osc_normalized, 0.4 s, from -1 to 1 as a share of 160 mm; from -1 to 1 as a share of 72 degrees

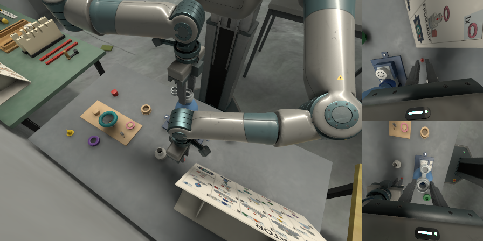R 432 60 236, 0 0 -100, -100 0 0, 47. L 573 131 50, 0 0 -100, 100 1 0, 20. Base. Camera 767 260 713, -43 -29 -86, -53 85 -2

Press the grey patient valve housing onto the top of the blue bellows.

[-0.002, 0.000, -0.049, 0.000, 0.000, 0.000, 0.43, 0.000, 0.000, 0.000, 0.000, 0.000, 0.000, 0.69, 0.000, 0.000, 0.000]
